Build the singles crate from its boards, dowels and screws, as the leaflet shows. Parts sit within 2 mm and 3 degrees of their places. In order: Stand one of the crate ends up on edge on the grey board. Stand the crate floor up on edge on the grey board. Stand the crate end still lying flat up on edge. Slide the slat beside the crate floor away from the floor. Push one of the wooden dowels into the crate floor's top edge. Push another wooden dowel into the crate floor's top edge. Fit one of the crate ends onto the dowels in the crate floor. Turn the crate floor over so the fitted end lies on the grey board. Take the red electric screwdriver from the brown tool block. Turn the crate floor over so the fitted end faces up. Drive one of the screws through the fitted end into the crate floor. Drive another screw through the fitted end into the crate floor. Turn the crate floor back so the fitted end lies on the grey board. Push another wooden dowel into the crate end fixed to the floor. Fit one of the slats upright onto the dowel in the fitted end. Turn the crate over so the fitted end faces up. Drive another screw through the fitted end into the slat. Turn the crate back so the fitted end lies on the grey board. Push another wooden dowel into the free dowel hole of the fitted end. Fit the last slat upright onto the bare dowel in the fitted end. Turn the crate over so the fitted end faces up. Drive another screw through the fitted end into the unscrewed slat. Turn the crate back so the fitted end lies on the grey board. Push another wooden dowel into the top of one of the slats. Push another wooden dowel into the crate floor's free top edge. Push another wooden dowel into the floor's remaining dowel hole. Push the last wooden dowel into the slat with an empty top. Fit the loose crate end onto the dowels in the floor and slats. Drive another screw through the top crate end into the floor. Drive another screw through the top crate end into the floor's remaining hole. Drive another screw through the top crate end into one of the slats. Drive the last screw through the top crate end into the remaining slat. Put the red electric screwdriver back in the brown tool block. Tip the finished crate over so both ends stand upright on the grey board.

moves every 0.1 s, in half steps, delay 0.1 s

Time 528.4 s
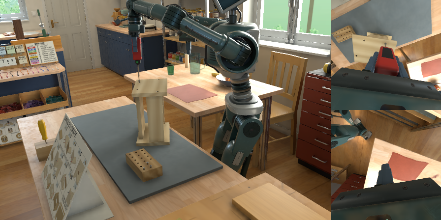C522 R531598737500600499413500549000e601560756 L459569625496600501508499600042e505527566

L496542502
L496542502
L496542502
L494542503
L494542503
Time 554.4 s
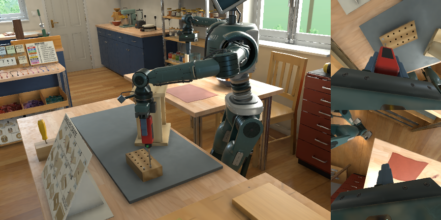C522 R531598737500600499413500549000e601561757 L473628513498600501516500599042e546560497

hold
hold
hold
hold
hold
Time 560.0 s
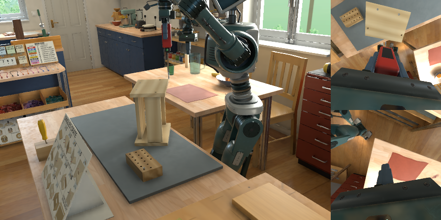C522 R531598737500600499413500549000e601560757 L496553614498600500512500599042e521513544

L462504580
L468512561
L473516544
L483518524
L492514513
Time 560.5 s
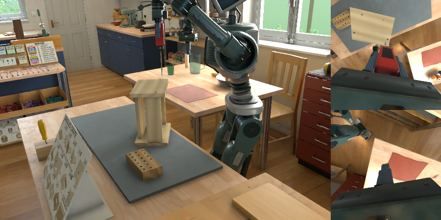C522 R531598737500600499413500549000e601560757 L487555633498600500511500599042e515513564

L497508504
hold
hold
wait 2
L496502501
L492506501
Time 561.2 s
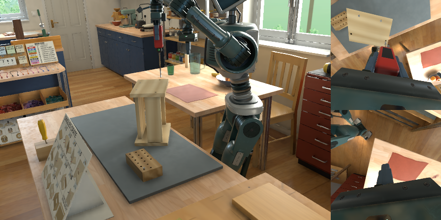C522 R531598737500600499413500549000e601560757 L486557635498600501511500599042e514514565

L492512501
L494512501
L496514501
L500516500
L500518500
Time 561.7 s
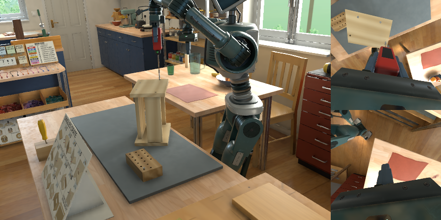C522 R531598737500600499413500549000e601560757 L484560635498600501511500599042e513516565

L500518500
hold
hold
L502498500
hold
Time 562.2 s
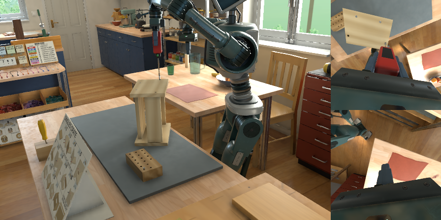C522 R531598737500600499413500549000e601560757 L484564635498600501511500599042e512517565

L500500500
L500508500
L500520500
L500526498
L500530498
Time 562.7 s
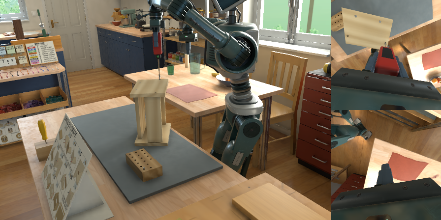C522 R531598737500600499413500549000e601560757 L484566635497600501511500599042e512517564

L498532500
hold
hold
hold
hold
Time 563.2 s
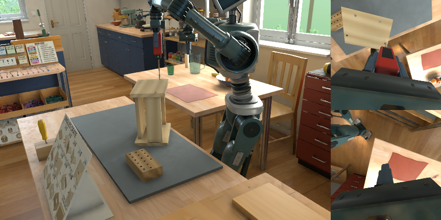C522 R531598737500600499413500549000e601560756 L485566635497600501510499599042e512518564

L498534500
L496536501
L496536501
L496536501
L496538501
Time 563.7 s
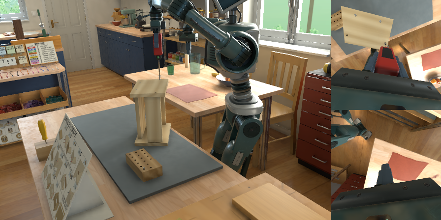C522 R531598737500600499413500549000e601560757 L485567635497600501510499600042e512518564

L496538501
L496538501
L496538501
L496538501
L496538501
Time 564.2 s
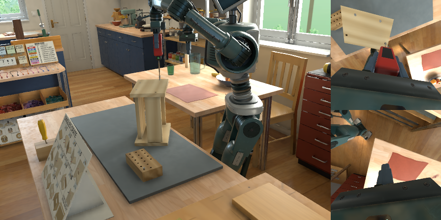C522 R531598737500600499413500549000e601560757 L485567635497600501509499600042e511518564

L496538501498504500500
L496538501
L496538501
L496538501
L496538501
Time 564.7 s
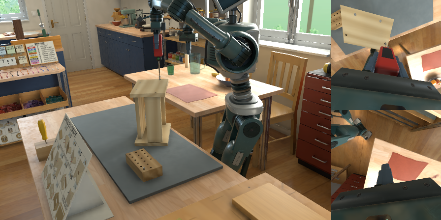C522 R531598737500600499413500549000e601560757 L485568635497600501509499600042e511518564

L496538501
L496538501
L496538501
L496538501
L496538501
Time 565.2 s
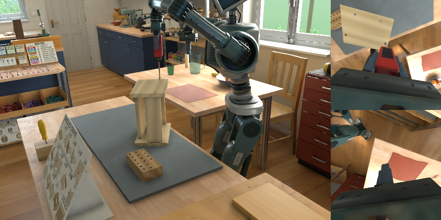C522 R531598737500600499413500549000e601560757 L485569635497600501508499600042e511518564

L496538501
L496538501
L496538501
L496540501
hold
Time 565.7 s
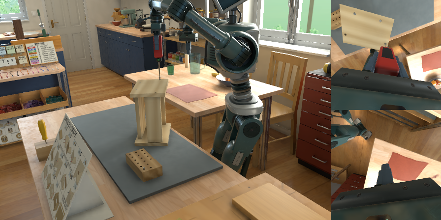C522 R531598737500600499413500549000e601560757 L485570635497600501508499600042e511519564

hold
L496538501
L496540501
hold
L496540501
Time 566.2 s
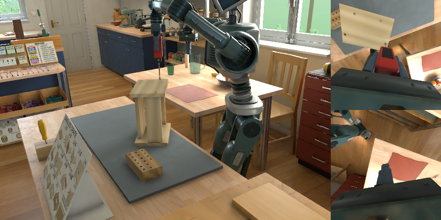C522 R531598737500600499413500549000e601560757 L485570635497600501508499600042e511519564

hold
hold
hold
hold
L496536501
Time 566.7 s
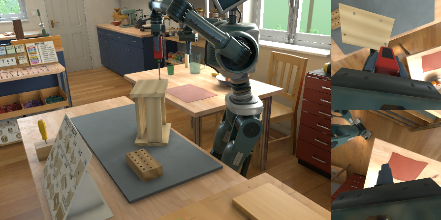C522 R531598737500600499413500549000e601560757 L485571635497600501508499600042e511519564

L496536501
L496538501
hold
hold
L496538501
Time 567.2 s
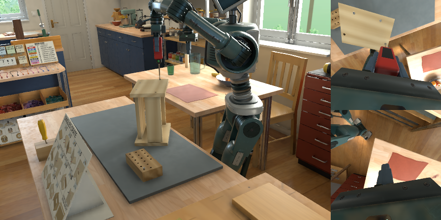C522 R531598737500600499413500549000e601560757 L485572635497600501507499600042e511519563

hold
hold
L496538501
hold
L496538501
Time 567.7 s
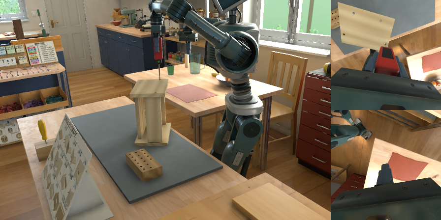C522 R531598737500600499413500549000e601560757 L485572635497600501507499600042e510519563

hold
hold
L496538501
hold
hold
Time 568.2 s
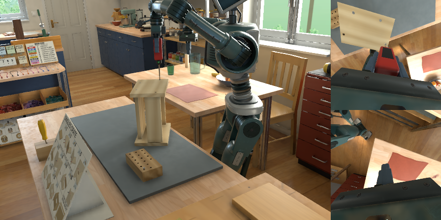C522 R531598737500600499413500549000e601560757 L485573635497600501507499600042e510520563

hold
hold
L498522500
L498508500
L498488498
L499468496
